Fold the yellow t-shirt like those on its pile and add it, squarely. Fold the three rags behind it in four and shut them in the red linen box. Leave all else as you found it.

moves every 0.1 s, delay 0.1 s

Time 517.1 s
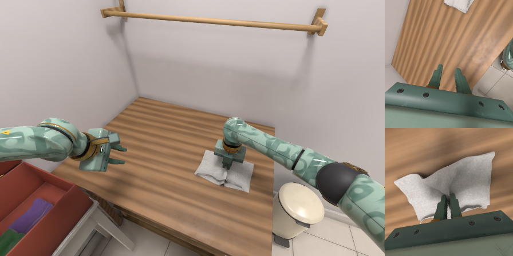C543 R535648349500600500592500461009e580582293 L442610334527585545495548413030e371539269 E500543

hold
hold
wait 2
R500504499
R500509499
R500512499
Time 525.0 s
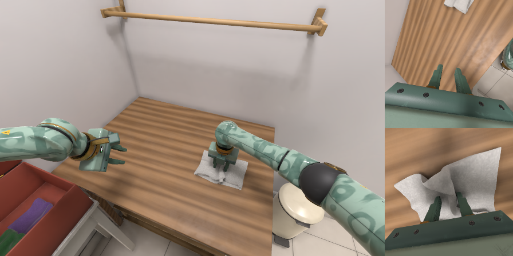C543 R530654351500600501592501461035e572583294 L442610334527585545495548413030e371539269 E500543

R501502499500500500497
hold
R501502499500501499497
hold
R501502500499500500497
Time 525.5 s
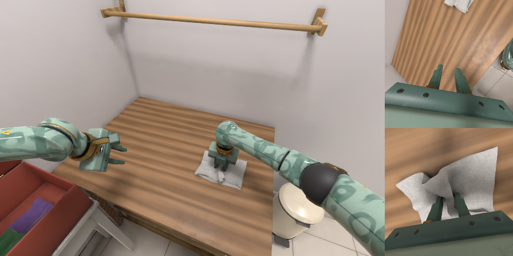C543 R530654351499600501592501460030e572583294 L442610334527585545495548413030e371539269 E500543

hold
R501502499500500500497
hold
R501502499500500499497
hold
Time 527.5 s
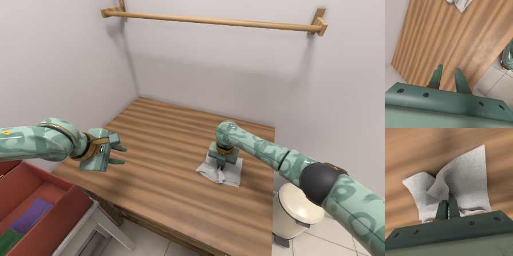C543 R530654351499600501592501461005e572583294 L442610334527585545495548413030e371539269 E500543

hold
hold
R501494500500500500504
R501485500
R500479500
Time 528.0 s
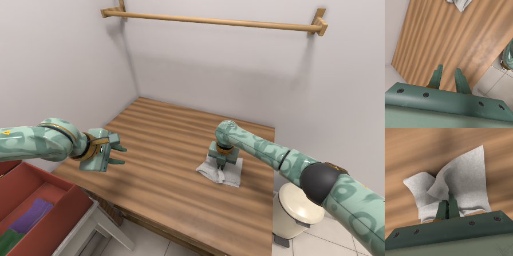C543 R530651351500600501592500460004e573582294 L442610334527585545495548412030e371539269 E500543

R499478499
R500478500
R500478500
R499479499
R499479499
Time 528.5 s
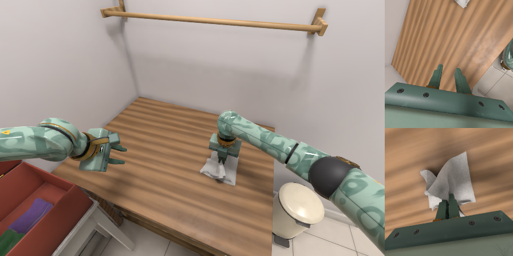C543 R530640351500600501592500461004e576579295 L442610334527585545495548413030e371539269 E500543

R498479498
R497480497
R497480497e504488505
R496479496
R496479495
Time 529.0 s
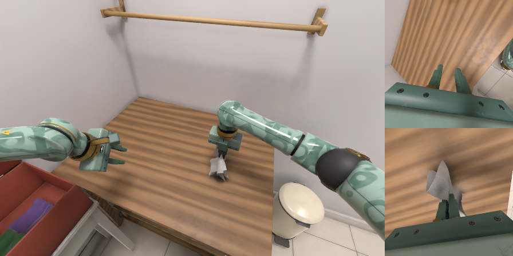C543 R528629349500600501592500461004e579573297 L442610334527585545495548413030e371539269 E500543

R495480494
R495480494
R495481494
R497487496
hold
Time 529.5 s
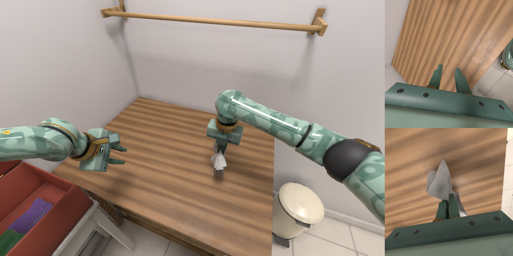C543 R526620347500600501592500461004e580569299 L442610334527585545495548413030e371539269 E500543

hold
hold
hold
hold
hold
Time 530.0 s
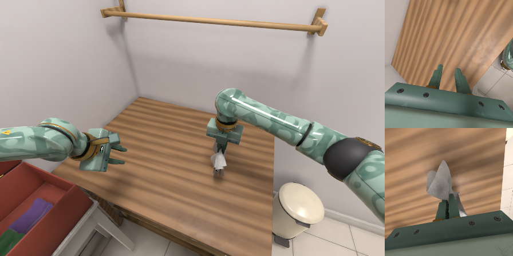C543 R526620347500600500592500461004e580569299 L442610334527585545495548413030e371539269 E500543

hold
hold
hold
hold
hold
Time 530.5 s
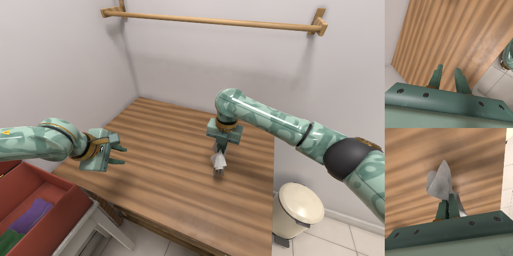C543 R526620347500600500592500461004e580569299 L442610334527585545495548413030e371539269 E500543

hold
hold
hold
hold
R502493495501497506500 L495498496500498500500
R505485490502493512500 L489496492500497499500
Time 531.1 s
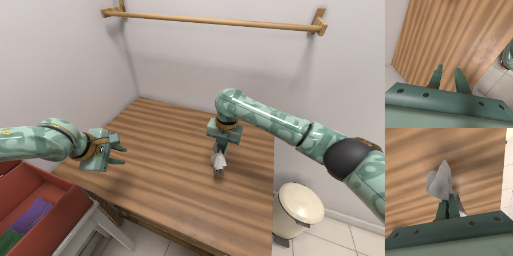C543 R526620346499600500592501461004e582569298 L442610334527585545495548412030e371539268 E500543

R507481486502491514500 L487495489500496499500
R507481486502491514500 L487495489499496499500
R506482487502491514500 L486496491499496499500
R506482487502491514500 L486496491499496499500
R506482486502491514500 L487495490500496499500
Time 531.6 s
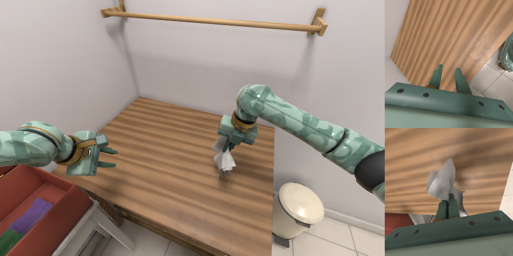C543 R529611340475597503594525476004e598571290 L435608329526585546502547412030e366539259 E500543

R507481486502491514500 L487495490500496499500
R507481487501491514500 L486496491499496500500
R506481487501491514500 L486496491499497500500
R506481486502491514500 L486496491499497499500
R507481486502491514500 L486496490499496499500
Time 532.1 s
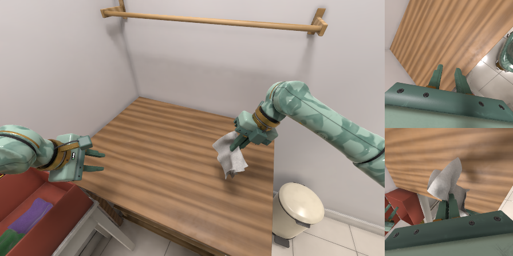C543 R533601333451587501587548493004e608572281 L428606324524585547509547412030e363541249 E500543

R507480486502491514500e514505483 L487496490499496499500
R507481487502492513500e511505485 L488496491500496499500
R504488491501495508500 L492497495
hold
hold
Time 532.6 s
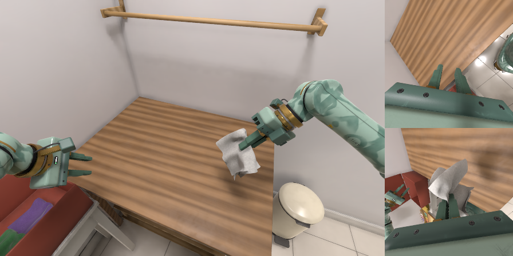C543 R535593327436576497576565505004e613574275 L422604321522585548515546412030e361542242 E500543

hold
L500500499
hold
L500500498
hold
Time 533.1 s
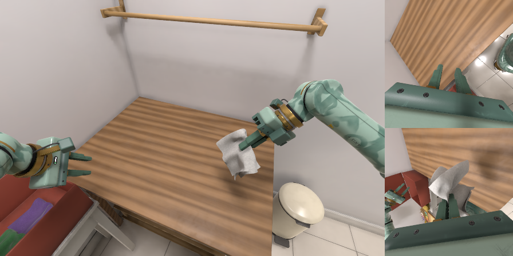C543 R535593327436576496576564505004e613574275 L422604320522585548514546412030e361542242 E500543

hold
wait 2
B500500506
B500501518
B500503533
B500504546
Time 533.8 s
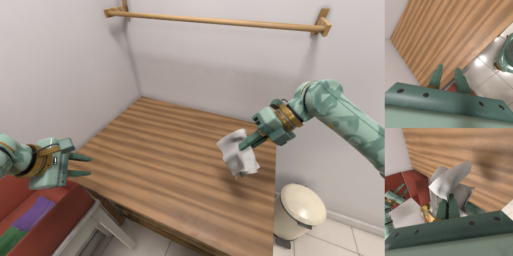C543 R535593327436576496576565505004e612574277 L422604320522585548514546412030e360542240 E500543

B500504558
B500505567
B500505573
B499505576
B499506575
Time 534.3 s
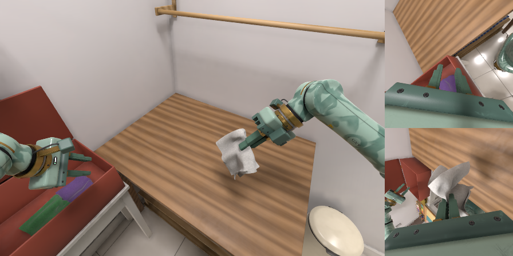C543 R535593327436576496576564505004e611574278 L422604320522585548514546412030e360542238 E500543

B500506569
B500504561
B500503551
B500503537
B500502522
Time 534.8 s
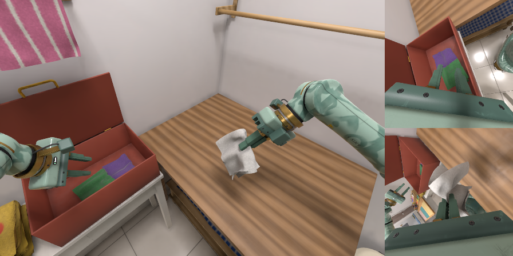C543 R535593327436577496576564505004e613574275 L422604320522585548514546412030e361542242 E500543

B501501511
B504502512
B509504523
B514507537
B518510551
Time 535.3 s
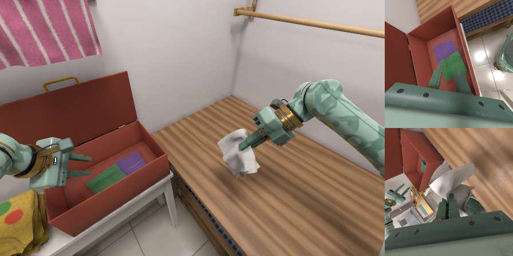C543 R535593327435576497576565505004e611574279 L422604320522585548514546412030e360542241 E500543

B522512561
B525514569
B527515574
B527515575
B526514573
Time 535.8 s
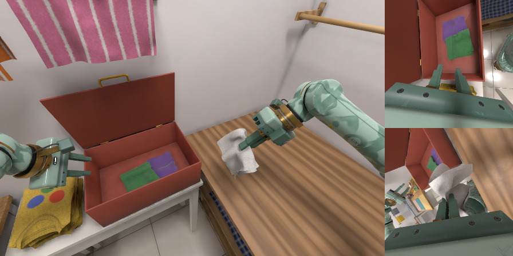C543 R535593327436576496576564505004e611574280 L422604320522585548514546412030e360542239 E500543

B525514568
B522512560
B518510550
B514507538
B509504523
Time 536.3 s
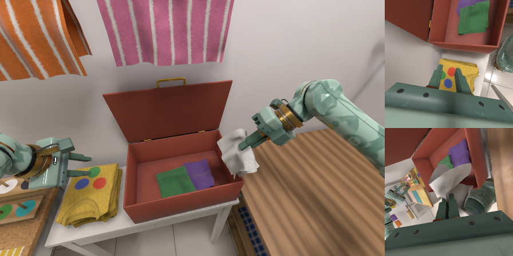C543 R535593327436577496576564504004e613574277 L422604320522585548514546412030e361542240 E500543

hold
hold
hold
hold
hold
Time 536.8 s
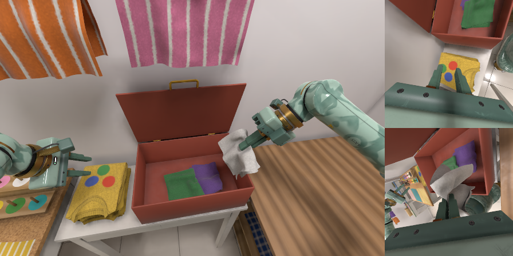C543 R535593327436576496576564505004e613574276 L422604320522585548514546412030e361542242 E500543

hold
E496505
E484516
E475525
E477523
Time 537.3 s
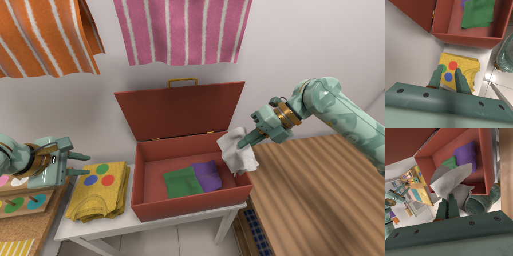C545 R532592329436576494576564507004e612573279 L419604318521585549517546413030e361541238 E498545

hold
hold
hold
hold
hold
